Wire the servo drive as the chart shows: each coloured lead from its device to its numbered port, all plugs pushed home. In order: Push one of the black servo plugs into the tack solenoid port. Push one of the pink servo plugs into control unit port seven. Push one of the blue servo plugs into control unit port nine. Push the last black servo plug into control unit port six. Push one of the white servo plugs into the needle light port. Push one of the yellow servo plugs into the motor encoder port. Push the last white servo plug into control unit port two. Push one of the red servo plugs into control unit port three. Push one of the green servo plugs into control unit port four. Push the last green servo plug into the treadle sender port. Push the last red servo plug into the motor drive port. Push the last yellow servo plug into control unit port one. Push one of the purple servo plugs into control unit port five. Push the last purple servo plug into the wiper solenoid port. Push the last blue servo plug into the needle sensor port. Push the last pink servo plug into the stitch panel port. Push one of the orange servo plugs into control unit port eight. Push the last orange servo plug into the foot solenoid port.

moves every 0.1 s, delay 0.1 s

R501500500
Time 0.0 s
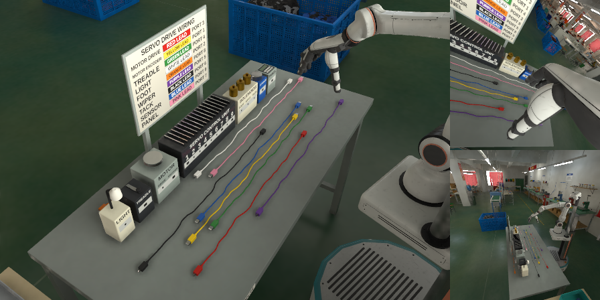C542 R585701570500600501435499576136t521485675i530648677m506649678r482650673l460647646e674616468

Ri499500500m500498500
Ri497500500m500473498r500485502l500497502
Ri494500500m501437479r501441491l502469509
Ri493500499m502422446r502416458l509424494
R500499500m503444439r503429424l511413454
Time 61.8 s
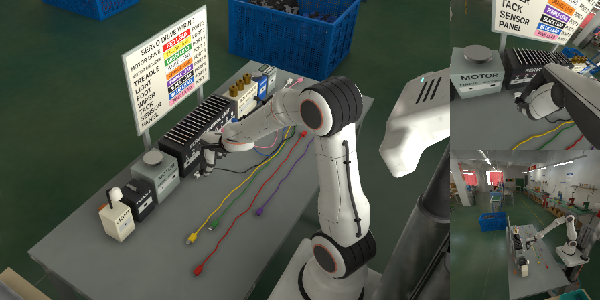C542 R483751509477597497477497597002t521549676i524580679m509564589r486561579l469560572e553621418

R517495534501518499500
R517495533501518499500
R517496532501518500500
R517497533501519500500
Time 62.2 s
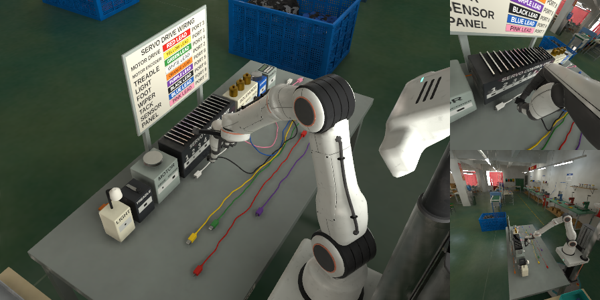C542 R491750527477597505508497600002t521549676i524580679m509564589r486561579l469560572e550623425

R517497532500518500500
R517497532500518500500
R518498533500519501500t504521493
R515502533500518501500
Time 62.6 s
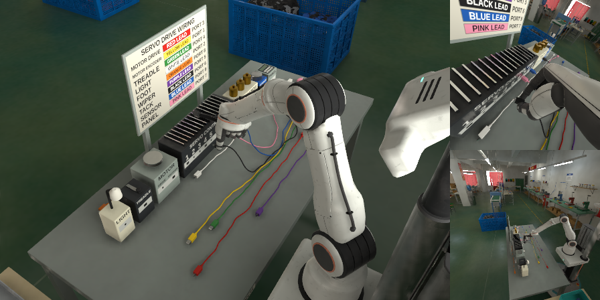C542 R498749541477597510534498594002t521549676i524580679m509564589r486561579l469560572e548627432

R510507533500517501500
R502514527500512501500
R496518517501507501500
R496512508
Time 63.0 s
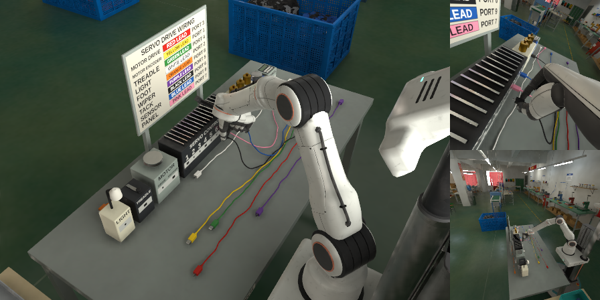C542 R501753555477597513554501584002t522549676i524580679m509564589r486561580l469560572e543635442

hold
hold
Rt503514496i501485495r500501499
Rt503509498i500491497
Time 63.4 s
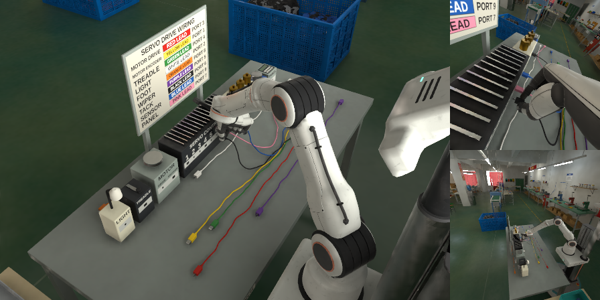C542 R500755556478596515555500584002t522549676i524580679m509564589r486561579l469560572e542636442

R500500501
R499500502
R498499502t501510497
R497498502
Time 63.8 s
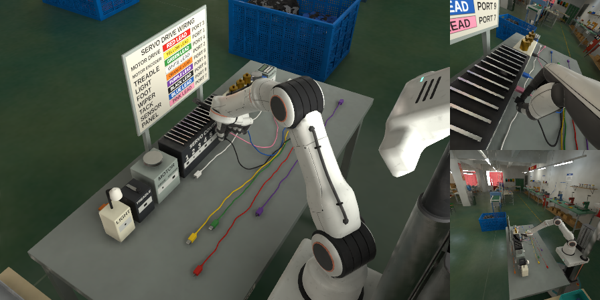C542 R500756557478596515555500584003t524548677i523580679m509564589r486562579l469560572e542636443

R496498502
R496499502
Rt502511497i502489496
Rt502513496i502487495
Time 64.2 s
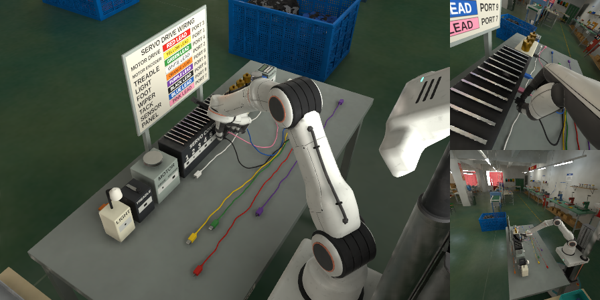C542 R498755558478596515555500584003t522548677i523580679m509564589r486562579l469560572e541637444

Rt503515496i503485495
Rt503517495i503483494
R499499500500501500500t504522493i504478492r499500500
R498499500500503500500t504527490i504472488
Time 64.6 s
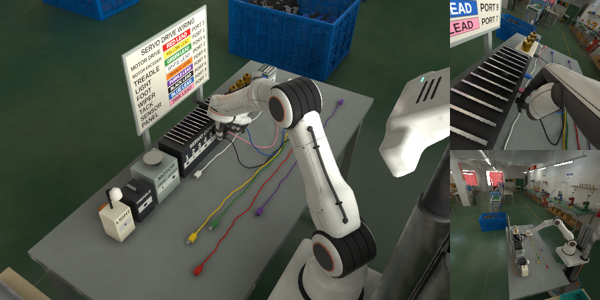C542 R498755558478596515555500584002t522548676i523580678m509564589r486562579l469560572e541637444

R496498500500506500500t505528490
R495498499500507500500t505529490i505471488
R495499499500506500500
R496499501501504500500
